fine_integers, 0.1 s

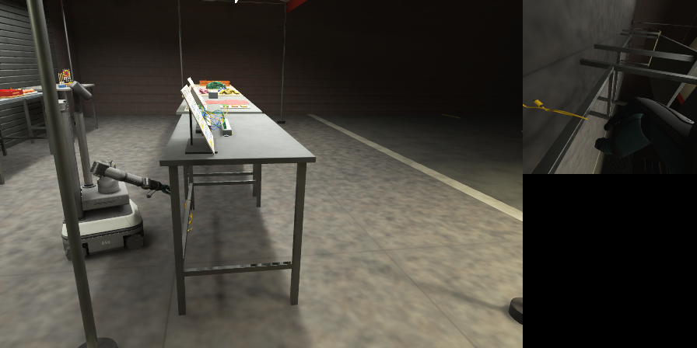R 461 -127 338, 73 -31 -61, 46 88 11, 8, tips 13 25 105, 13 54 106, 5 37 63. Base. Camera 21 -2366 1203, 43 85 -31, 90 -44 2
46075,-12733,33765,5866,21527,-1456,812,1294,2461,10478,1312,5415,10554,542,3651,6264,0,0,0

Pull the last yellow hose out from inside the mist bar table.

48004,-9377,27703,3906,20660,-1633,890,1297,2469,10490,1303,5463,10562,460,3648,6215,4,3,0
